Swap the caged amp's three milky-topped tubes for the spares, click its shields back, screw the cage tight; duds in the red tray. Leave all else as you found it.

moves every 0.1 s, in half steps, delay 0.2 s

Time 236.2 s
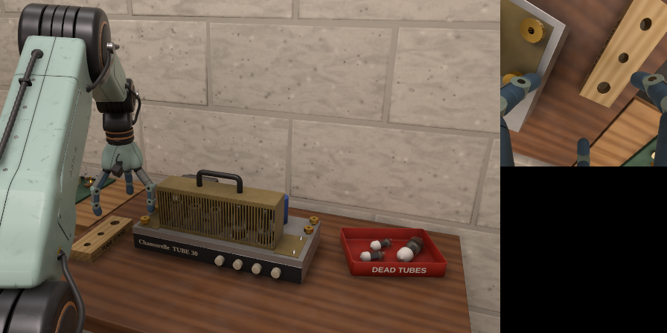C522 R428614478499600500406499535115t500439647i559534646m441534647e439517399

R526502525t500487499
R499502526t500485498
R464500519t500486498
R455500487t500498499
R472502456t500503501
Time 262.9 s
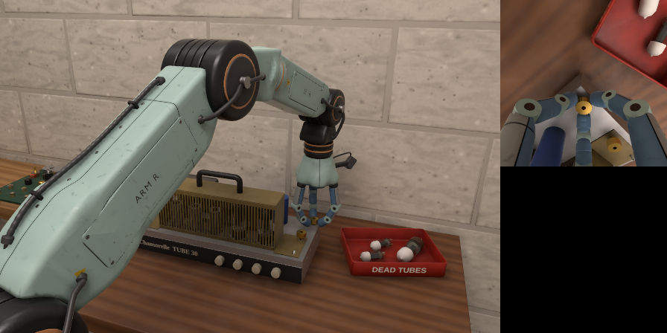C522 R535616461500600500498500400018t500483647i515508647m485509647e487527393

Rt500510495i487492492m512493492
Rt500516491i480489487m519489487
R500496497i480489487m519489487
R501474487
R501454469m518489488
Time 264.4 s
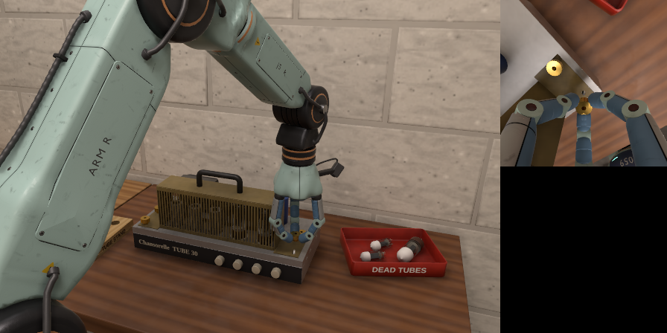C522 R521608431500600500498500400013t500485646i513507646m488508646e474500372

hold
hold
R500518503
R500534503
R500532503
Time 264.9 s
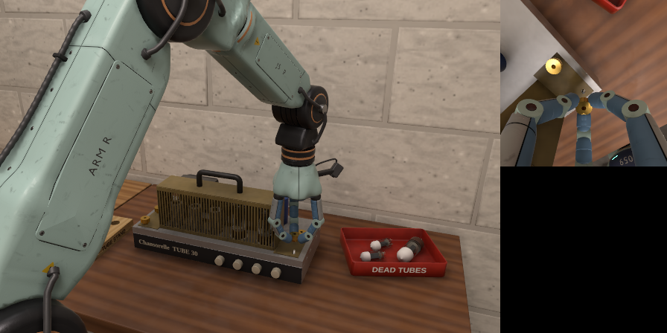C522 R521608431500600500498500400013t500485646i513507646m488508646e475500372

R500518500
R500510500
hold
hold
R501502501
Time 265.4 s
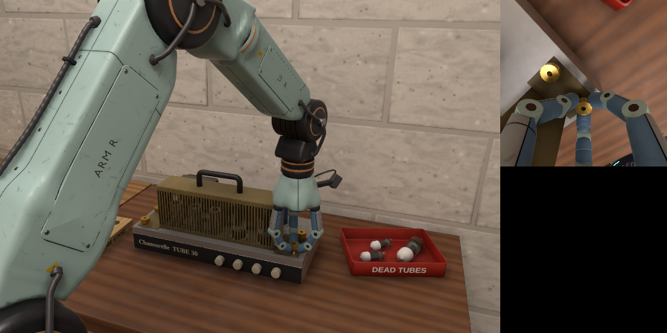C522 R521614432500600500498500400013t500485646i513507646m487507646e476502374

R502500504
R499502504
R496502502
R496502496
R495502493
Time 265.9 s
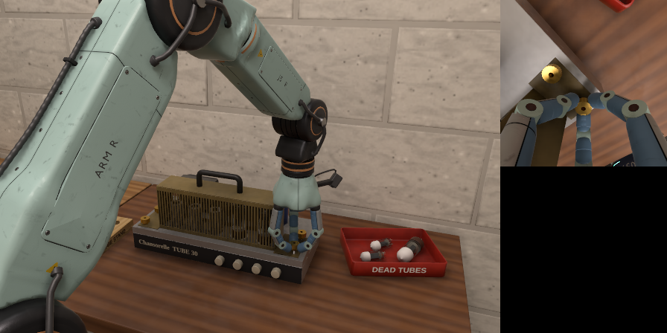C522 R521614432500600500498500400013t500485646i513507646m487507646e476503375

R498502493
R502502494
R507502495
R507502498t500515492i482489488m518490489
R506502502
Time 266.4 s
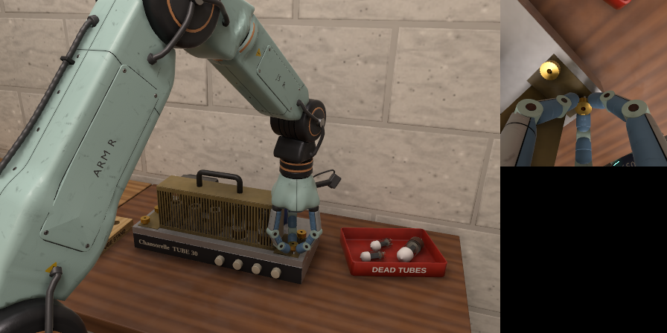C522 R521614431500600500498500400013t500485646i513507646m487507646e476502374

R503500505
R500500506
R499500504
R499500501
R499502499
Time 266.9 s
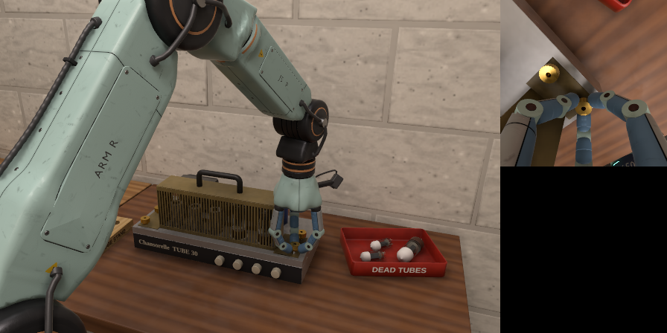C522 R521614432500600500498500400013t500485646i513507646m487508646e476503375

hold
hold
hold
Rt500511494i485491491m513491492
Rt500504499i495497498m505497498
Rt500499500i501500500m499501500
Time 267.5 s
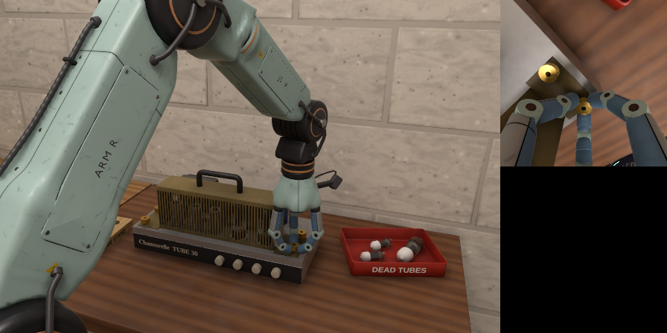C522 R521614431500600500498500400013t500485646i513507646m488508646e476502374

R499502501t500497500i503501500m498502500
Rt500495500i504502500m496502500
R500500500t500483500i514509500m485508500
Rt500485500i514509499m486507500
Rt500490500i510506500
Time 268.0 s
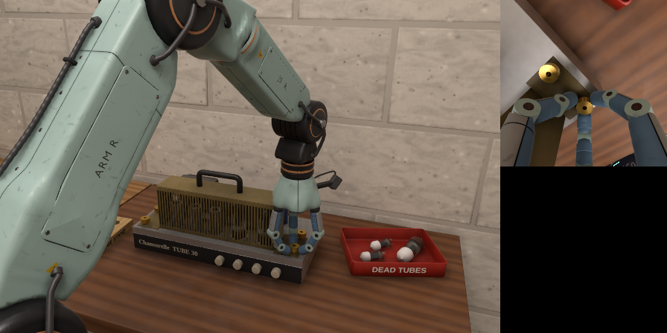C522 R521614432500600500498500400020t500482646i516509646m485510646e476502375

Ri504502500m496502500
hold
R500496500500498500500
R504472498500494500500
R508450494500486500500
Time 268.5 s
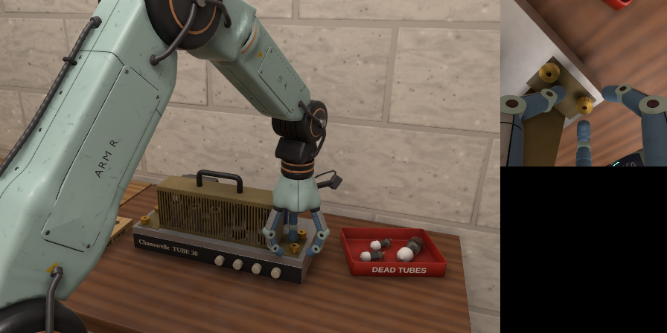C522 R521614431500600500498500400049t500467646i529516646m472516646e476502374

R522460487500466500500
R533482481500444500500
R541498478500432500500
R541502478500432500500
R541506478499432499500
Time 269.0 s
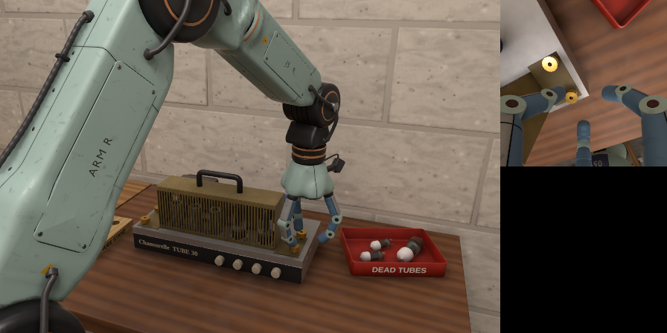C522 R528606428500600500536500407049t500467646i529516646m472516646e477500371

R541508478499432499500
R543512476500430500500
R541518478500432500500
R536530481500442500500
R527538484499454499500
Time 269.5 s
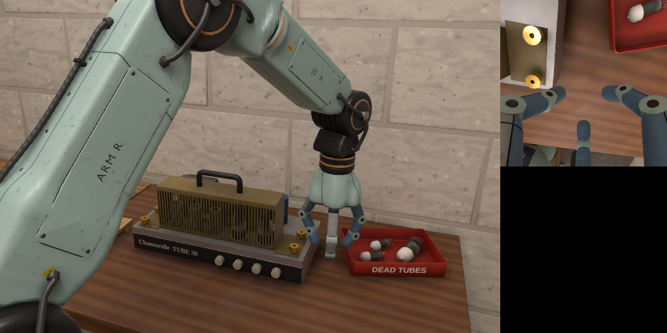C522 R538608422499600500581500441049t500467646i529516646m472516646e482502370

R515526492499474499500
R504510498
hold
R499500499501500499500
hold
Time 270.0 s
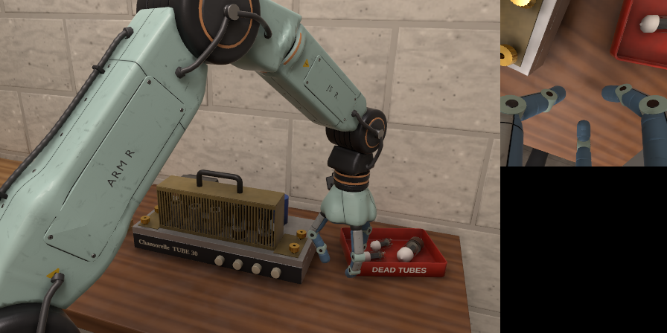C522 R543615420500600499594500465049t500467646i529516646m472516646e486506371

hold
R503500511t500493500i505503500m494503500
R507500522t500481500i515509500m484509500
R509500526t500471500i525515500m474515500
R504500525t500472500i525515500m475515500
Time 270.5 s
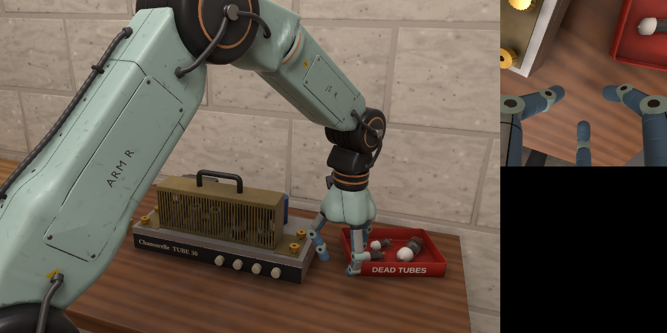C522 R543614422500600500594500465063t500460647i534519646m466519646e487507372

R483500519
R465500512
R470498497
R481502483
R479504476t500491499
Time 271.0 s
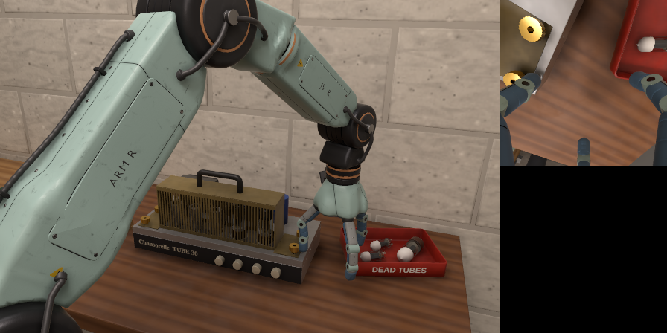C522 R540614426501600500594499465114t500439648i558534647m442534647e485507374

R477504474t500488498
R503502473t500486498
R534500480t500488498
R545502510t500499500
R528500544t500504501
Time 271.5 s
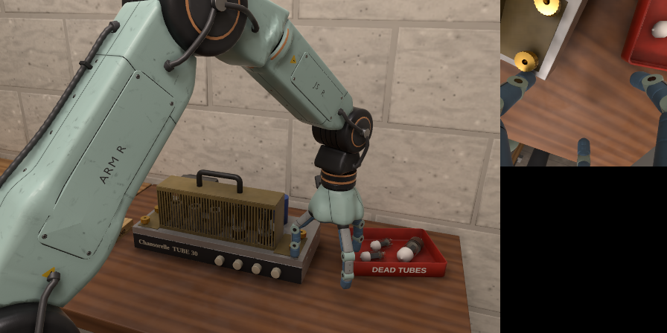C522 R540614419500600500594500465122t500428646i559534647m442534646e485504371

R491500543
R463500523500500500500
R469500496
R479502479
R477502474t500489498
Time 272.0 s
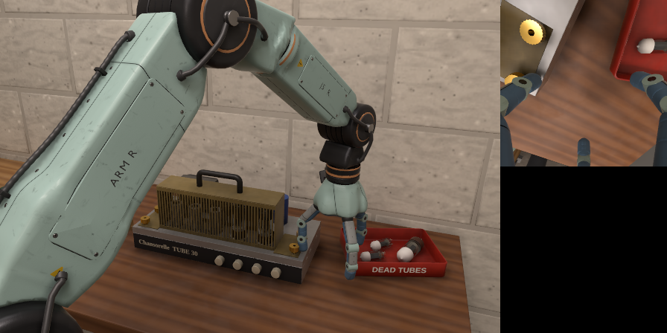C522 R540614426500600500594500465114t500440648i559534646m442534646e486507374

R474502475t500486498
R503502473t500484498
R536500478t500485498
R545502510t500499500
R528500544t500504501
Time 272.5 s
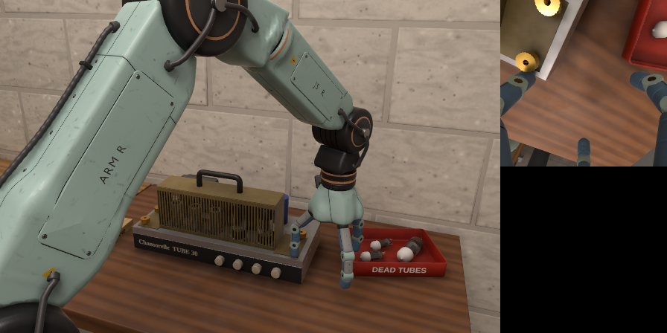C522 R538614420500600500594500465122t500428646i559534646m442534646e483504371

R492500542t500506501
R464500522
R467498498
R478502480
R476504473t500489498
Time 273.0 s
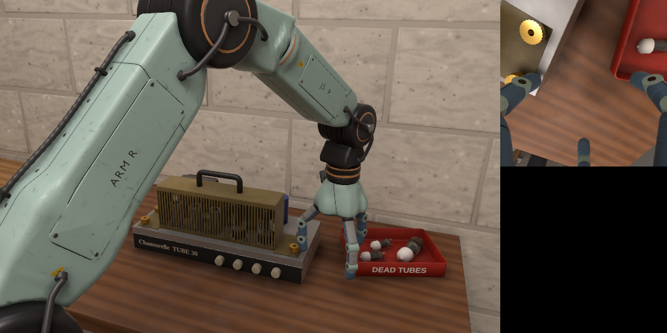C522 R540614426500600500594500465114t500440648i559534646m442534646e486507374

R474504472t500486498
R503502473t500483498
R537500479t500486498
R546502509t500498500
R529500542t500504501
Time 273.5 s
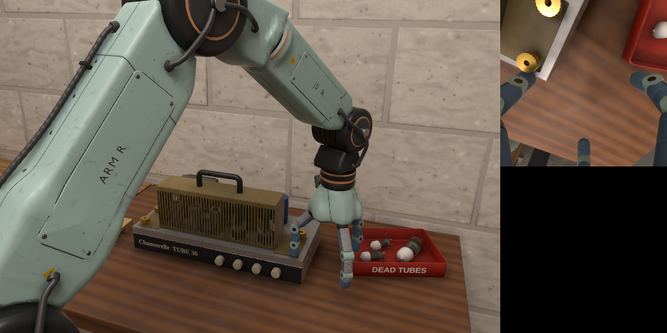C522 R538614420500600500594500465122t500428646i559534646m442534646e483504371

R491500543t500506501
R463500523
R469498496
R479502479t500495499
R477504472t500489499
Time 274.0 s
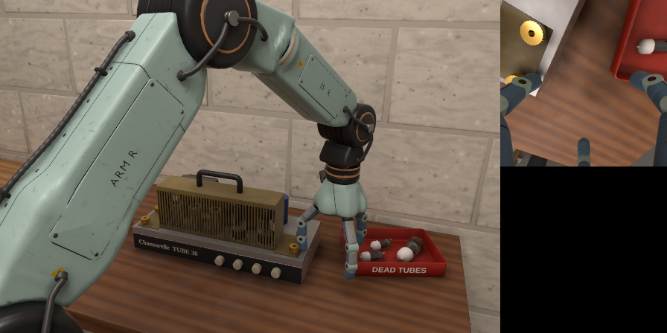C522 R540614427500600500594500465114t500440647i559534646m442534646e486507374

R474502472t500486498
R503502473t500484498
R537500479t500486497
R546502509t500499500
R528500541t500504501
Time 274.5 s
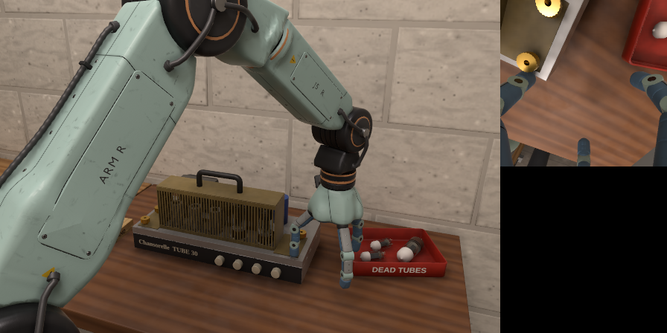C522 R538614420500600500594500465122t500429646i559534646m442534646e483504371

R491500543t500505501
R463500523
R467500498
R479502479
R477504472t500489499
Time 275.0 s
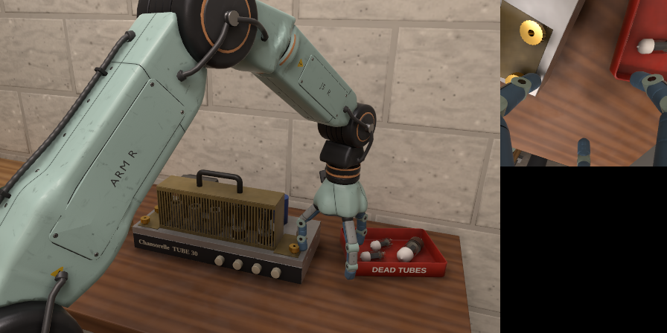C522 R540614427500600500594500465114t500440647i559534646m442534646e486507374

R473502473t500486499
R501502474t500484498
R537500479t500486498
R546502509t500498499
R528500541t500504501
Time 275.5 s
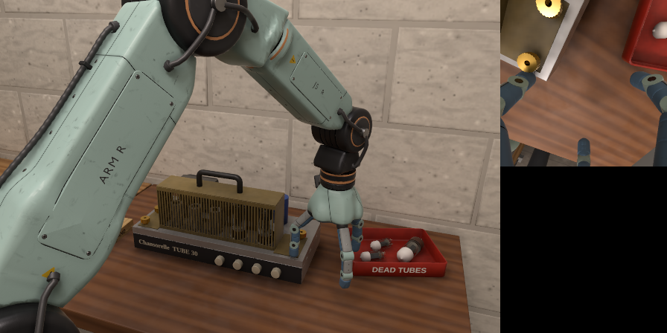C522 R540614419500600500594500465123t500427646i559534646m442534646e485504371

R491500543t500505501
R463500523t500504501
R469500496
R479502479t500495499
R476504473t500489498
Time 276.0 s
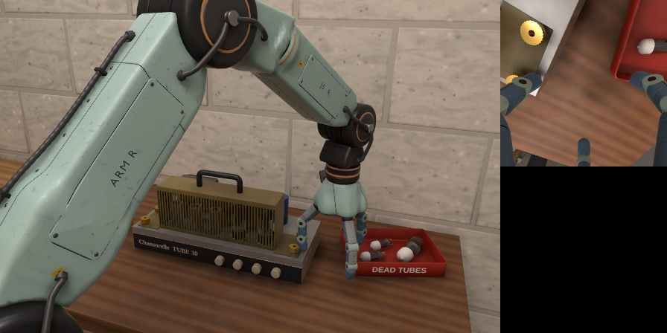C522 R539614426500600500594500465113t500441648i559534646m442534646e485506374

R474502475t500486498
R503502473t500483498
R537500477t500485497
R546502509t500497499
R528500544t500504501
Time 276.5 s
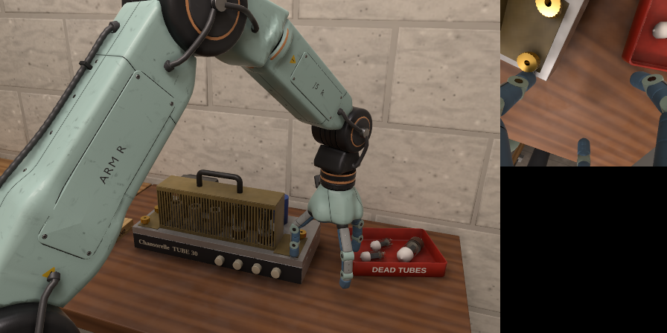C522 R538614420500600500594500465122t500428646i559534646m442534646e483504371

R491500543t500506501
R463500523t500504501
R469498496
R479502479
R476504473t500489499
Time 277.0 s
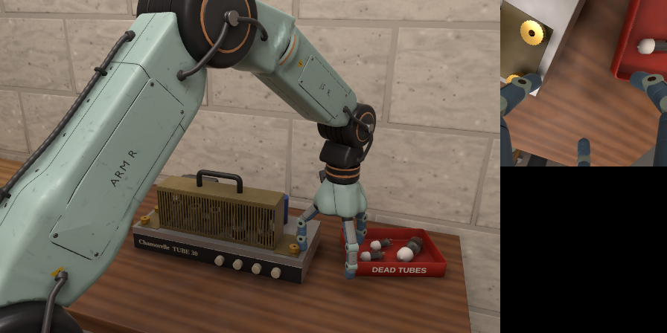C522 R539614426500600500594500465113t500441647i559534646m442534646e485506374

R474504475t500486499
R506502478t500483498
R540500485t500485497
R539502489t500494498
Rt500503500
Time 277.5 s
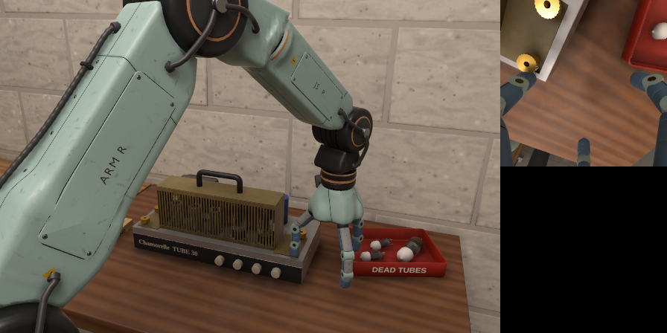C522 R539614420500600500594500465122t500428646i559534646m442534646e483504371

R501500499t500506501
Rt500506501
R501500501t500503501
R508500518
R508500534
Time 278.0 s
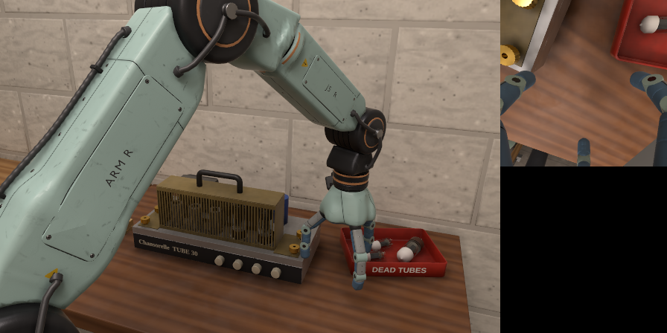C522 R542614420500600500594500465120t500431646i559534646m442534646e486505371

R485500535
R460500521
R454500497
R461502481
R469504472t500485499
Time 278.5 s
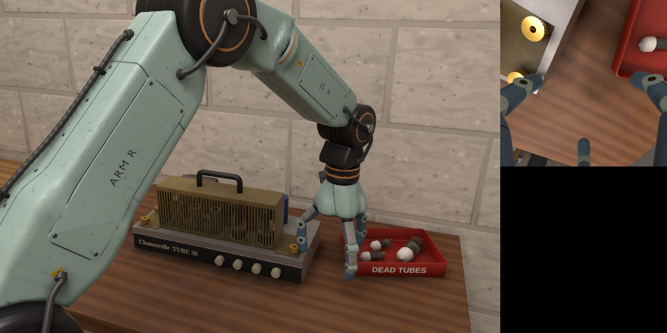C522 R539614426500600500594500465113t500442648i559534646m442534646e485507374

R480504471t500479498
R517502478t500481497
R554500484t500497499
R554500511t500504500
R531500541t500506501
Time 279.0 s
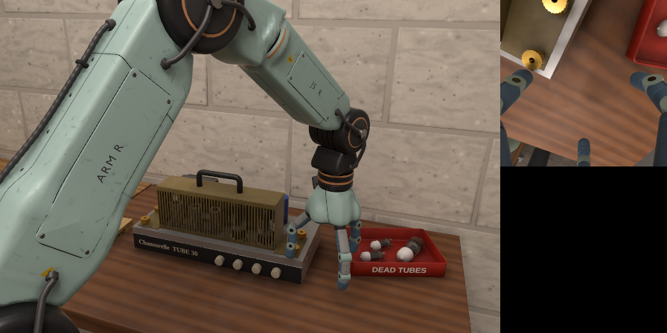C522 R538614419500600500594500465124t500426646i559534646m442534646e483503371

R488500540
R457500524
R456500498
R463502481t500492499
R469504472t500485499
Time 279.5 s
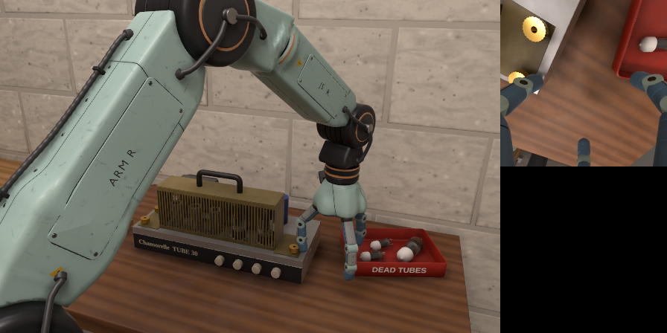C522 R539614426500600500594500465112t500443647i559534646m442534646e485507374

R478504470t500480498
R516502476t500480497
R554500484t500496499
R556500512t500503501
R528500541t500506501
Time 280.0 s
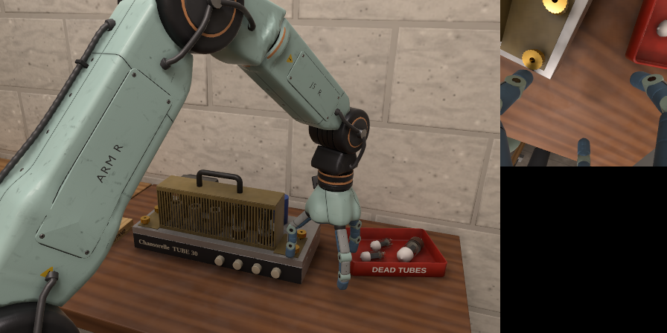C522 R540614419500600500594500465124t500426645i559534646m442534646e484504371

R487500542
R459500522
R457500497
R462502480
R469504472t500485499
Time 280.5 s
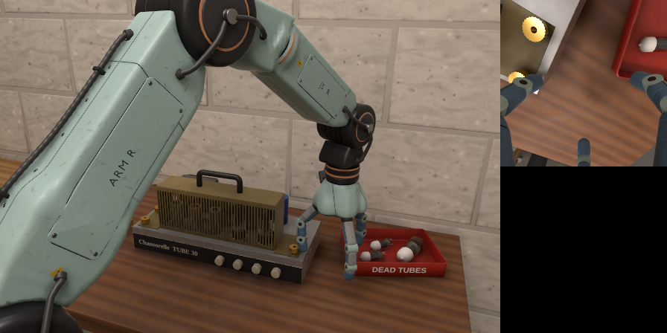C522 R539614426500600500594500465113t500442647i559534646m442534646e485507374

R479504473t500480498
R517502478t500481498
R553500483t500496499
R554500511t500504501
R531500541
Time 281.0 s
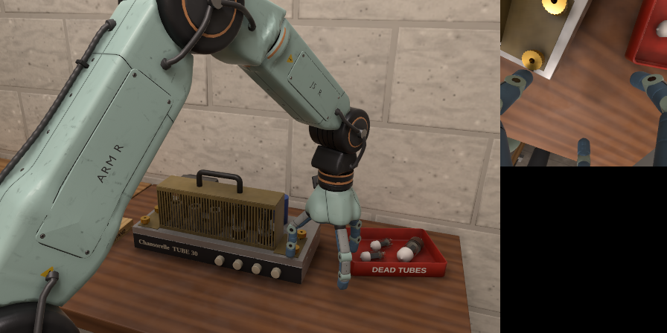C522 R540614419500600500594500465124t500426646i559534646m442534646e484504371

R488502540t500504501
R457500524
R456498498
R462502480t500492499
R469504472t500485498
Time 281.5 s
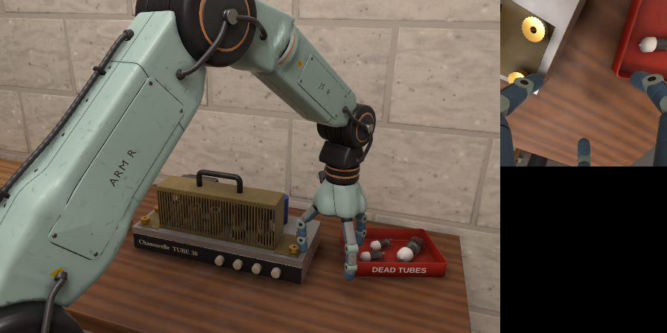C522 R539614425500600500594500465111t500444648i559534646m442534646e484506373

R478504470t500479497
R517502478t500481497
R554500484t500495499
R554500511t500503501
R529500539t500506501
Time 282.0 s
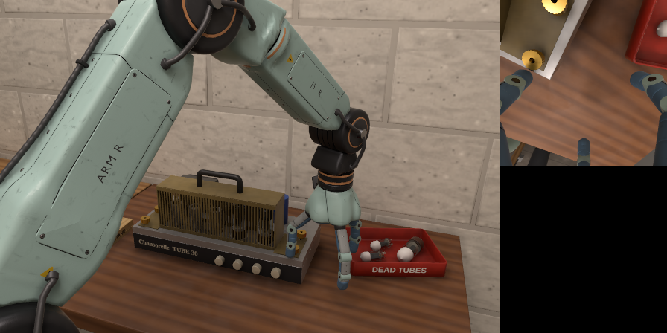C522 R538614419500600500594500465124t500426645i559534646m442534646e483503371

R488500540
R459500525
R456500498
R462502480
R467504471t500485499
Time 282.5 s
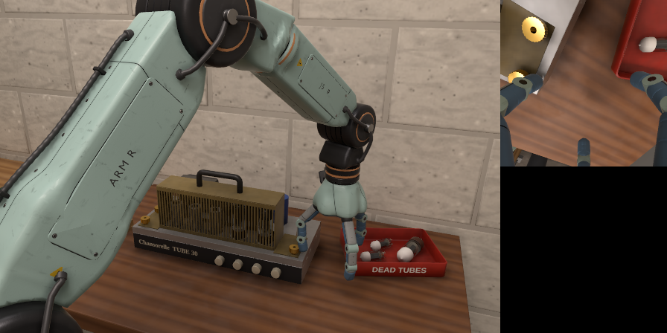C522 R539614426500600500594500465113t500442647i559534646m442534646e485507374

R480504471t500480498
R517502478t500481498
R553500483t500497499
R554500511t500504501
R528500541
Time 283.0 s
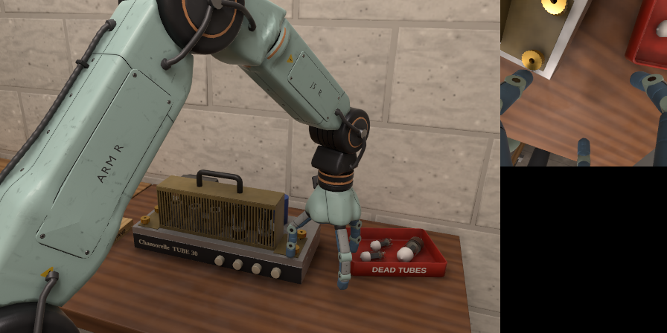C522 R538614419500600500594500465123t500426646i559534646m442534646e483503371

R487500542
R460500524
R456500498
R462502480
R466504469t500486498
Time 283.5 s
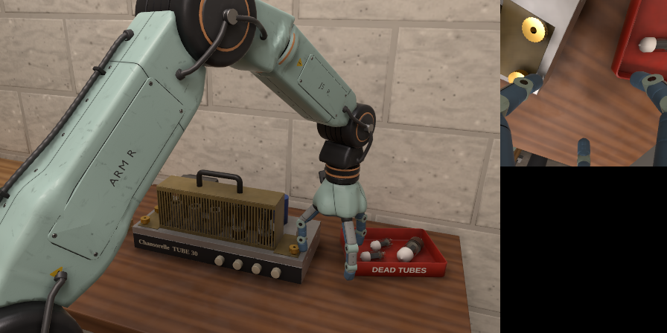C522 R539614426500600500594500465113t500442648i559534646m442534646e485507374

R478504467t500480498
R515502474t500478497
R553500483t500493499
R553502512t500502500
R529502539t500506501
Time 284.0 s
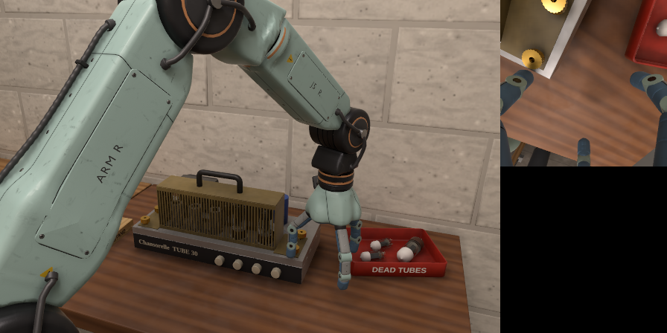C522 R538614419500600500594500465123t500427646i559534646m442534646e483503370

R490500539
R460498524
R465498501
R479502487
R486504485t500488499
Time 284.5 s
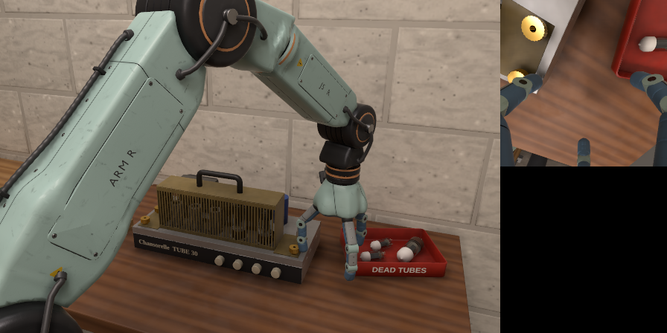C522 R539614426500600500594500465113t500441647i559534646m442534646e485507374

Rt500485498
Rt500483498
Rt500481497
R490502499t500480496
R483502498t500478496
R474502496t500477495
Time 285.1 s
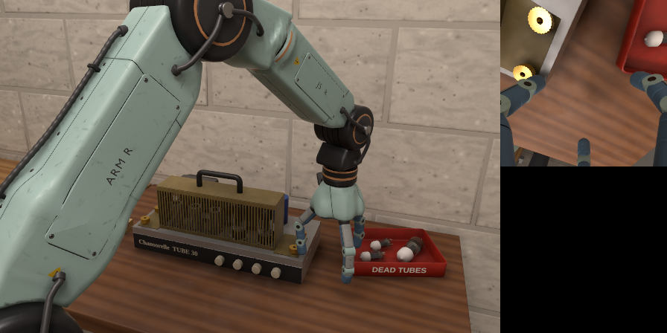C522 R539614424500600500593500465113t500441648i559534646m442534646e484505373

R468502485t500474495
R474502475t500471494
R518502468t500468493
R568500475t500492498
R568502507t500512503
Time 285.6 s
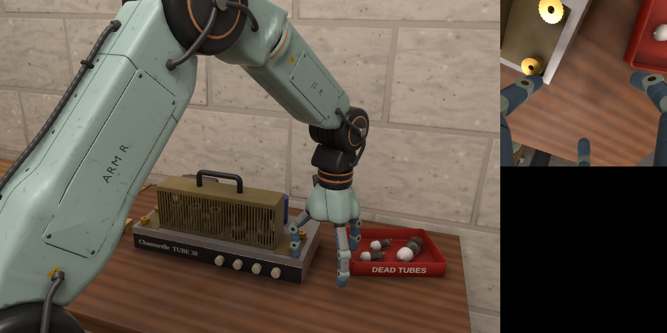C522 R535614421500600500593500464123t500427646i559534646m442534646e482503371

R531502544t500516504
R476500548t500512503
R441500530
R445498502
R461502481
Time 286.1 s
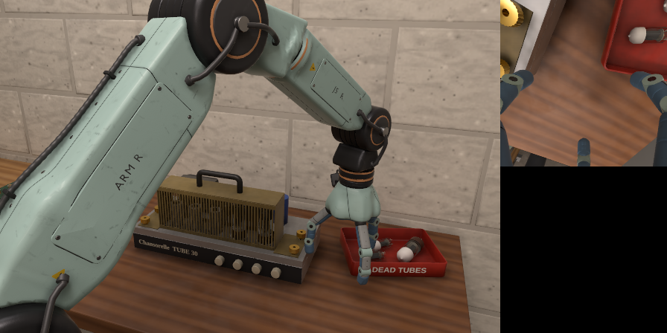C522 R544615425500600500594500465121t500430646i559534646m442534646e487508374

R473504476t500486498
R486504482t500480498
R508502488t500477497
R526502489t500476496
R532500488t500481496
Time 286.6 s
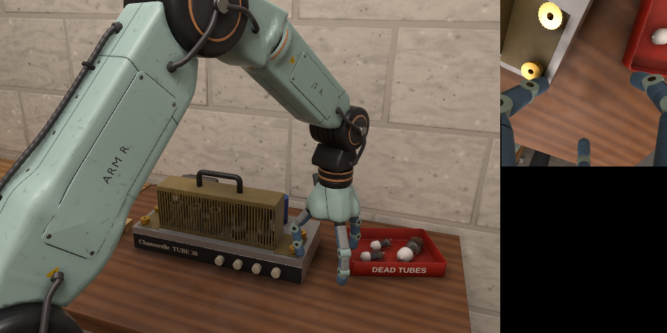C522 R536614422500600500594500465111t500445648i559534646m442534646e483504372

R528498490
Rt500498499
R505502497t500509502
Rt500511503
Rt500509502
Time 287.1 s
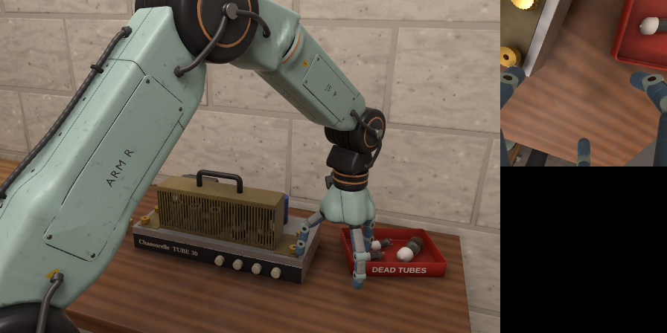C522 R542614420500600500594500466127t500420644i559534646m442534646e486505371

R502500504
R512498535
R524498569
R530502586
R523502582
